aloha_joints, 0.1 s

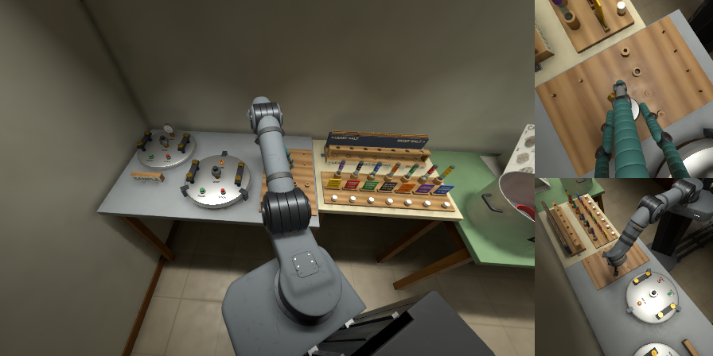R joints 10 8 69 60 -48 81 80, 571 -265 73, -35 -30 -89, -90 35 24, 64. Torso joints 824. Base. Head -28 51. Camera 8 133 832, 55 -30 -78, -47 -88 0
[0.176, 0.138, 1.197, 1.047, -0.837, 1.418, 1.389, 0.50, 0.824, 0.000, 0.000, 0.000, -0.490, 0.893]

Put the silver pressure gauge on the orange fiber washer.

[0.253, 0.188, 1.122, 1.082, -0.515, 1.357, 1.199, 0.44, 0.824, 0.000, 0.000, 0.000, -0.489, 0.892]
